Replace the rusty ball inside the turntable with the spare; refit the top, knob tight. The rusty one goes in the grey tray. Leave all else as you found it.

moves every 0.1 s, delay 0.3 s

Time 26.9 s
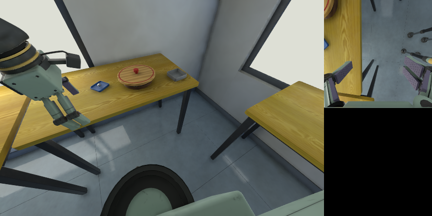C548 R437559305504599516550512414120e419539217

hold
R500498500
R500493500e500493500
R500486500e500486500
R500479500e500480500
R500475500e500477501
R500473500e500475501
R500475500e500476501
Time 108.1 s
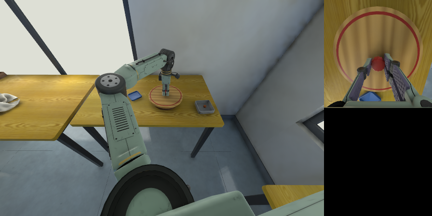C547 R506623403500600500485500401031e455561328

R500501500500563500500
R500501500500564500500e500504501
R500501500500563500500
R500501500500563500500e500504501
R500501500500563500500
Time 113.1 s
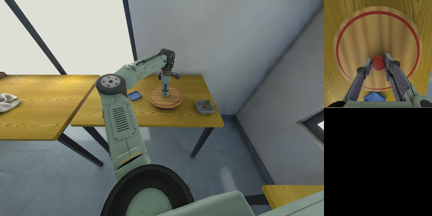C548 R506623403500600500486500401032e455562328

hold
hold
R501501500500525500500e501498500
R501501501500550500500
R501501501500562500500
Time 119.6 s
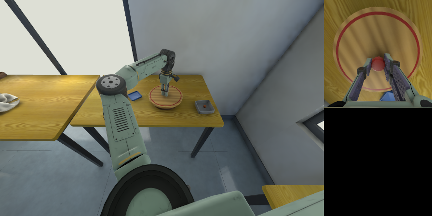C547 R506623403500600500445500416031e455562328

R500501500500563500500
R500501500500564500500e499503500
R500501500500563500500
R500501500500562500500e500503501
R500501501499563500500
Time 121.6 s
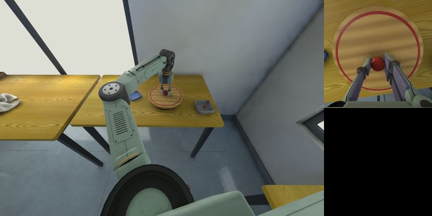C548 R506623403500600500596500471035e455570329

R499500500500475500500
R499500500500452500500e500497500
R500500499500439500500
R500499500500437500500e501497501
R501500500500436500500
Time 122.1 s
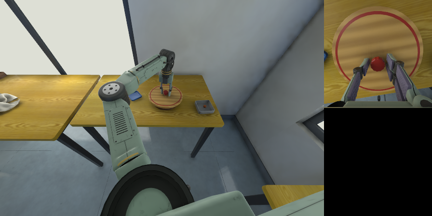C548 R506623403500600500599500487044e455570329

R500501500500437500500e501497501
R500501499500438500500
R499500500500437500500e500494499
R500500500500437500500
R500499500500437500500e501495500
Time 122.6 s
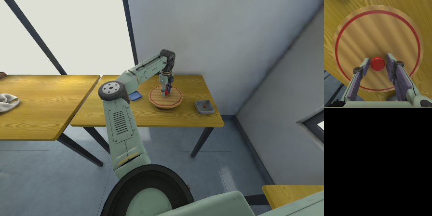C548 R506624403500600500555500583044e455569329

R501499500500436500500
R500500500500437500500e500495499
R500501500500437500500
R500500500500437500500
R500500500500437500500e500496499
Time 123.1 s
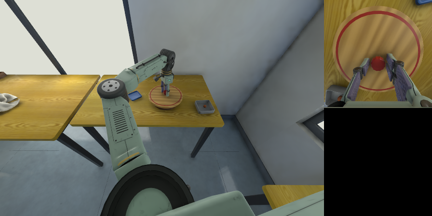C547 R506623403500600500449499586044e455567329

R500500500500437500500
R500500500500437500500e500495499
R500500500500437500500
R500500500500436500500e500492498
R500500500500436500500
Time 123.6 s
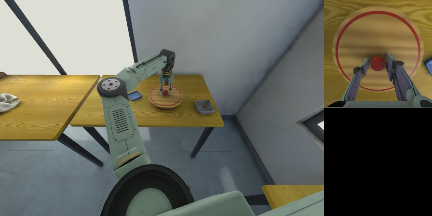C547 R506623403500600500400500492044e455565328

R500500500500437500500
R499500500500440500460e500495499
R499500500500461500460
R500499500500485500460
R501500500500498500460
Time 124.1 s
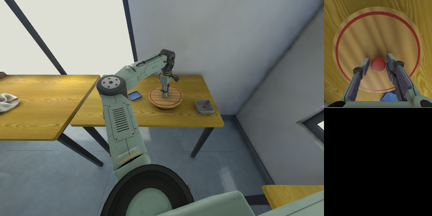C548 R506623403500600500464500407044e455563328

hold
hold
hold
hold
hold
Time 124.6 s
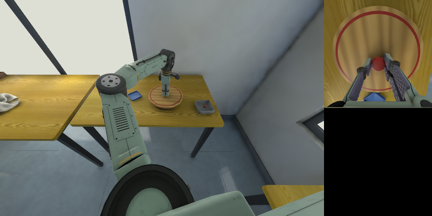C548 R506623403500600500487500401032e456561328

hold
R500500500500524500500
R500500500500549500500e499504500
R500500500500561500500
R500501500500562500500e500503501
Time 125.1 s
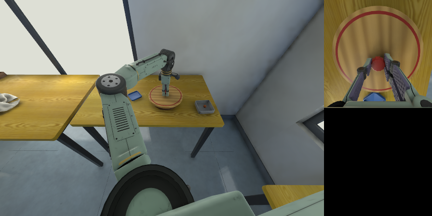C548 R506623403500600500484500401031e456561328

R500501500500561500500
R500501501500561500500
R500501501500561500500e500505501
R500501501500561500500
R500501501500562500500e500504501
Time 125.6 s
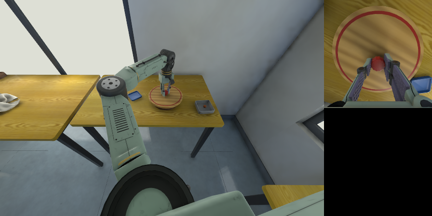C547 R506623403500600500406500467031e455564328

R500501501500563500500
R500501501500563500500e500502500
R500501501500562500500
R500501501500562500500e500502500
R500501501500562500500
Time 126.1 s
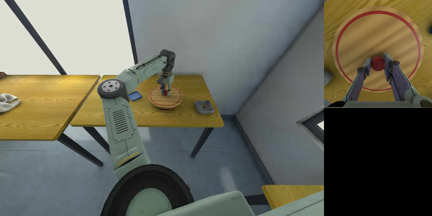C547 R506624403500600500427500568031e455567329

R500501501500561500500e501501501
R500501501500562500500
R500501501500562500500e501501501
R500501501500560500500
R500501501500555500500
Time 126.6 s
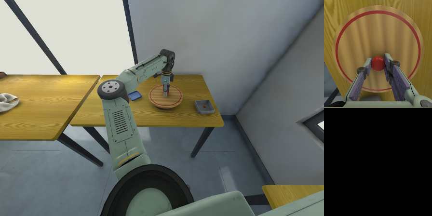C547 R506623403500600501527499596031e455568329

R500501501500546500500e501501501
R500501501500540500500
R500501501500535500500
R500501501500529500500
R501501501500525500500
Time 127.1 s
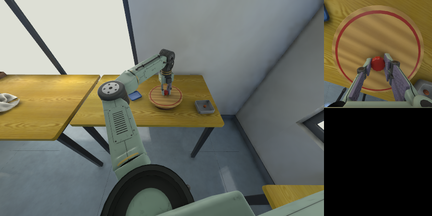C547 R506623403500600500591500541031e454569329

R501500500500521501500e501498500
R501500500500517501500
R500500500500511500500
R500500500
hold
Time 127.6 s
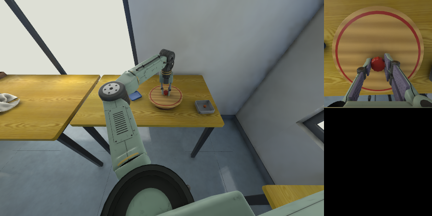C548 R506623403500600500600500493031e455570329

hold
R500500500500503500529
hold
hold
hold
hold
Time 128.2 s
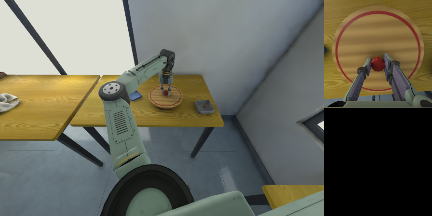C548 R506623403500600500599500487031e455570329

hold
hold
hold
R500495500500500500515
R500485500
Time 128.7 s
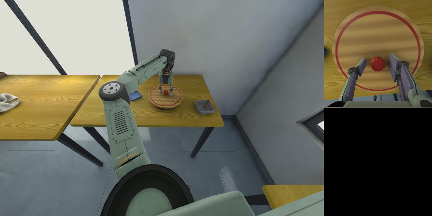C548 R506623403500600500599500485060e455570329

R500475498501499500500
R500470495503498499500e492483493
R499470489510494497517
R499473481519489495500
R498474474526485493500
R498474469528484492500
